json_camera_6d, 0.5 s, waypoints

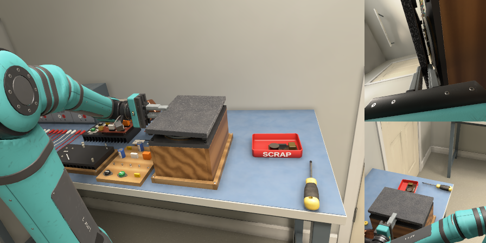R -57 -33 809, 94 4 -34, 12 89 43, 14. Camera 476, -15 -90 -42
{"arm": {"position": [-0.057, -0.033, 0.809], "rotation": [-0.324, 0.445, -0.835, 0.119, 0.895, 0.431], "gripper": 0.014}}

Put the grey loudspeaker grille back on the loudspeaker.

{"arm": {"position": [-0.054, -0.023, 0.816], "rotation": [-0.325, 0.439, -0.838, 0.127, 0.898, 0.421], "gripper": 0.000}}
